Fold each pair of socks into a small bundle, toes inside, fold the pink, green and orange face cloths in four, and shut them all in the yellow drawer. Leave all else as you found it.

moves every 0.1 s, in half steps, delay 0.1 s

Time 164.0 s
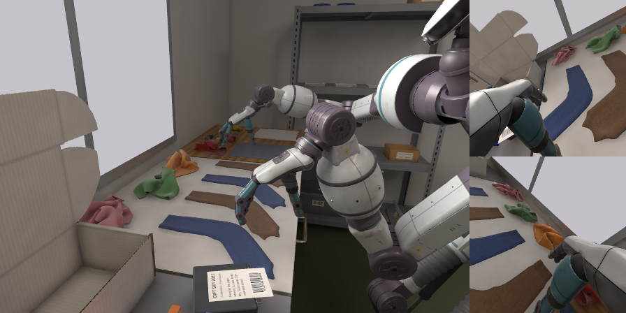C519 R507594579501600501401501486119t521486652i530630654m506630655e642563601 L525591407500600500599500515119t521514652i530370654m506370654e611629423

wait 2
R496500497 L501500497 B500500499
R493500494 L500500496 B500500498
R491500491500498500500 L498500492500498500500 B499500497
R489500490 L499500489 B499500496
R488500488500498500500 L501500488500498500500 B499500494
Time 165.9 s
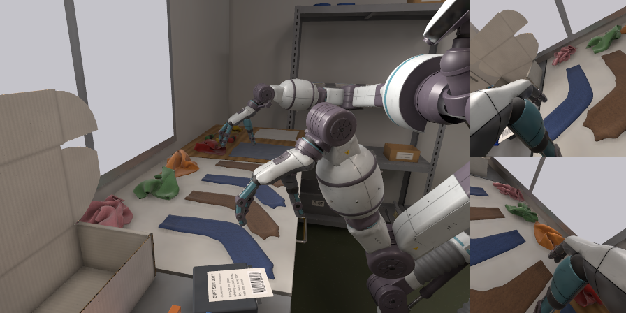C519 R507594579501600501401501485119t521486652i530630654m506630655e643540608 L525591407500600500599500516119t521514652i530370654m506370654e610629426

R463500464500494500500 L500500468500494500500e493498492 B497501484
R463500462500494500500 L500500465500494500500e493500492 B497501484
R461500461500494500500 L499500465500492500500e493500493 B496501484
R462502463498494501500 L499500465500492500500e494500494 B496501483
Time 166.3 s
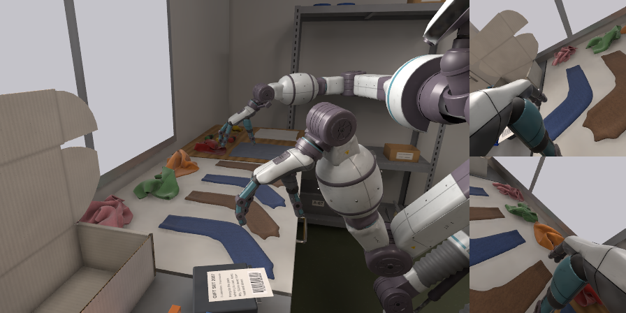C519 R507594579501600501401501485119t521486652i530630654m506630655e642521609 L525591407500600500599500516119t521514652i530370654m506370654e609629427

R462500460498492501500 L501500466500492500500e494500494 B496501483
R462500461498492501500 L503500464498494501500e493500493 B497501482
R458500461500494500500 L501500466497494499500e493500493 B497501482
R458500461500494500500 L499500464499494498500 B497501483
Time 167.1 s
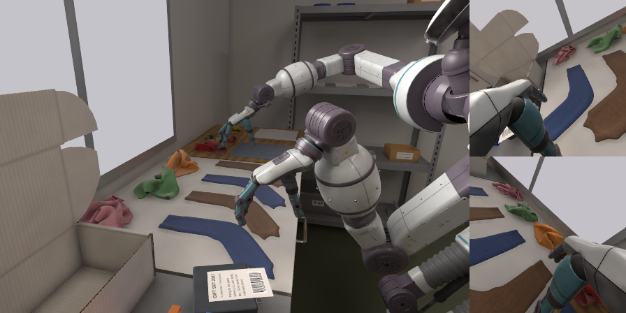C519 R507594579501600501401501485119t521486652i530630654m506630655e637499605 L525591407500600500599500516119t521514652i530370654m506370654e608628430

R460500463498494501500 L501500469500494500500e493498498 B497501484
R462502466500492500500 L500500469500494500500e492500494 B497501484
R462496464501494502500 L499500467500494500500e492498494 B497501485
R467500465500494500500 L500502469500494500500e493500492 B496501485
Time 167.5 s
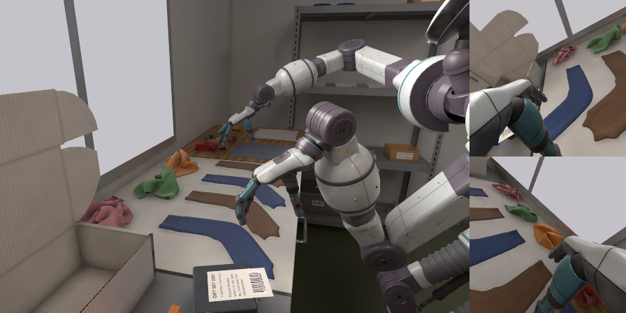C519 R506594579501600501401501485119t521486652i530630654m506630655e635495603 L525591407501600500599499516119t521514652i530370654m506370654e608628432

R469500468500494500500 L502498472498494501500e492500494 B497501486
R469500471500494500500 L502498472499494501500e493500495 B497500486
R469500472 L498500474500494500500e493498495 B498500487
R470500473499496501500 L498500477e495498494 B497501488
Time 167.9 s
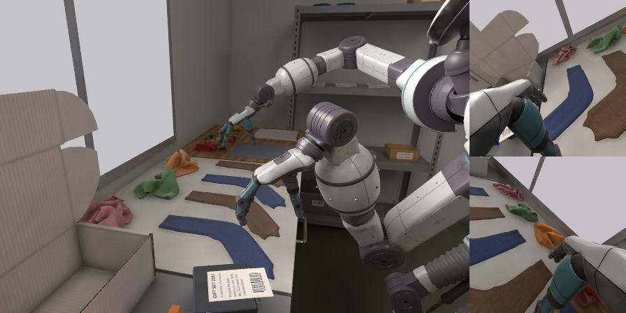C519 R507594579501600501401501485119t521486652i530630654m506630655e635493601 L525591407500600500599500516119t521514652i530370654m506370654e608628433

R475500474500496500500 L501500477499496499500e494500494 B498501489
R476500476501494501500 L500500477499496499500 B498501490
R478498477 L500500480500496500500 B498500490
R479504482500496500500 L499502484500496500500 B498500491
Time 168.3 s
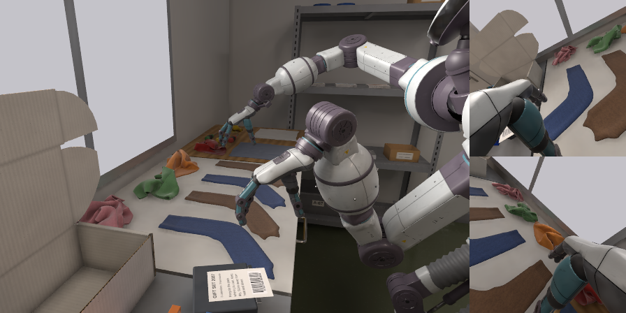C519 R507594579501600501401501485119t521486652i530630654m506630655e635492600 L525591407501600500599499516119t521514652i530370654m506370654e607628434

R482500484 L501500487 B498500492
R486498486 L501500487500498500500 B499500494
R487498487500498500500 L500500489500498500500 B499500495
R490500490 L500500492 B499500496
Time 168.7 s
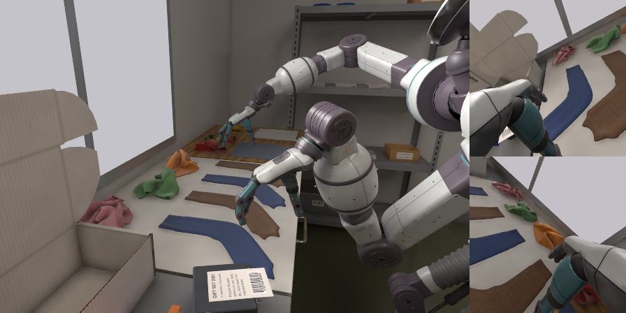C519 R507594579501600501401501485119t521486652i530630654m506630655e635492599 L525591407500600500599500515119t521514652i530370654m506370654e607628434

R491502495500498500500 L500500494500498500500e500498506 B499501497
R496500496 L501500496 B499501498
L500500497
hold
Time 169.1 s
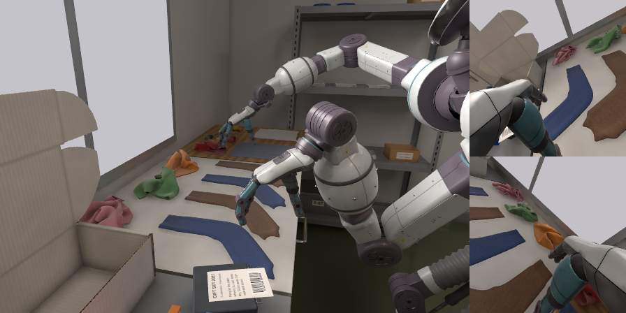C519 R507594579501600501401501485119t521486652i530630654m506630655e635492599 L525591407500600500599500516119t521514652i530370654m506370654e607628435

hold
hold
E506495
E527474
E559444
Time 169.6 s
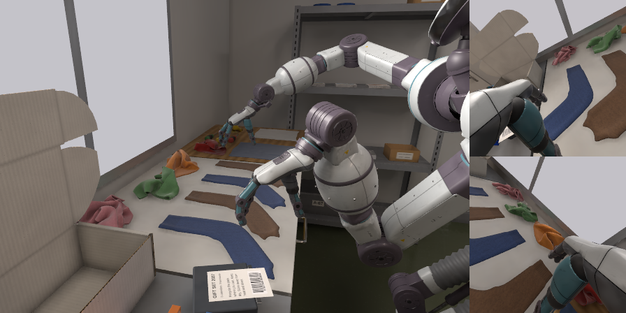C519 R507594579501600501401501485119t521486652i530630654m506630655e635492599 L525591407500600500599500516119t521514652i530370654m506370654e607628435

E590414
E607397
E603402
E577426
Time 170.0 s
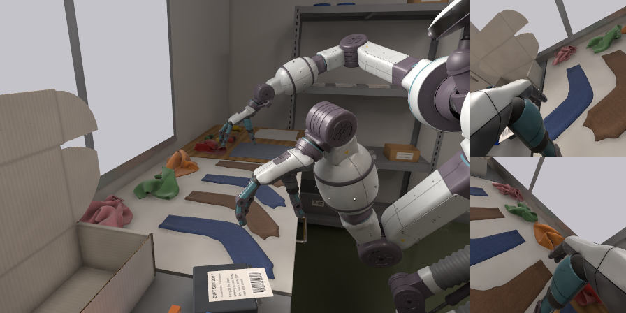C519 R507594579501600501401501485119t521486652i530630654m506630655e635492599 L525591407500600500599500516119t521514652i530370654m506370654e607628435

hold
hold
hold
hold
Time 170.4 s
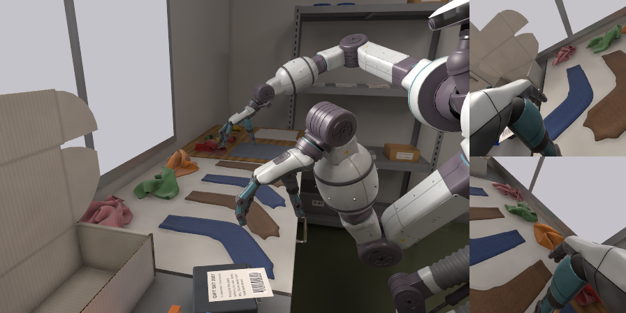C519 R507594579501600501401501485119t521486652i530630654m506630655e635492599 L525591407500600500599500516119t521514652i530370654m506370654e607628435

hold
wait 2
E500511
E500535
E500565
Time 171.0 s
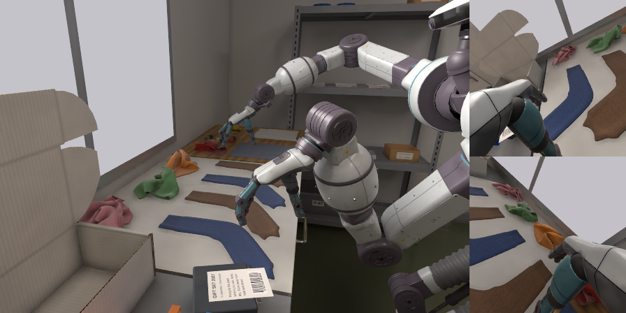C519 R507594579501600501401501485119t521486652i530630654m506630655e635492599 L525591407500600500599500516119t521514652i530370654m506370654e607628435

E500587
E500589
E500568
hold
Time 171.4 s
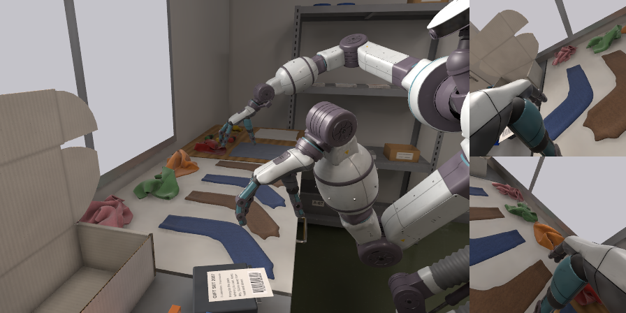C519 R507594579501600501401501485119t521486652i530630654m506630655e635492599 L525591407500600500599500516119t521514652i530370654m506370654e607628435

hold
hold
hold
hold
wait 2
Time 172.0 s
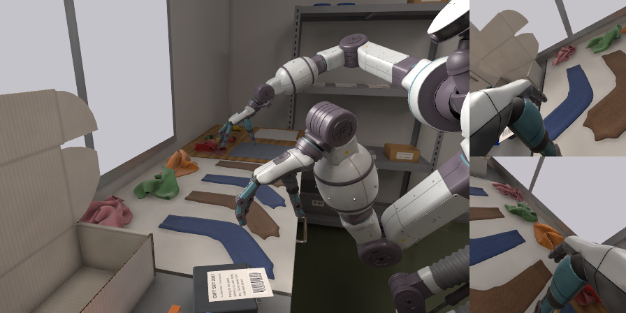C519 R507594579501600501401501485119t521486652i530630654m506630655e635492599 L525591407500600500599500516119t521514652i530370654m506370654e607628435

Re506514507
Re510534514
R500500500e517544518
Re517548518
Re515550517
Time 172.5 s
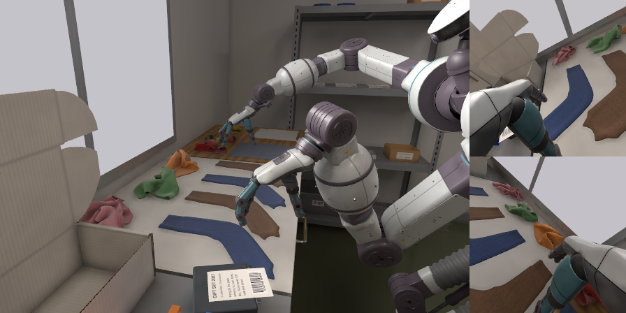C519 R507594579501600501401501485119t521486652i530630654m506630655e638499602 L525591407500600500599500516119t521514652i530370654m506370654e607628435

Re514546515
R501500502e514544513
Re511546512
Re513548511
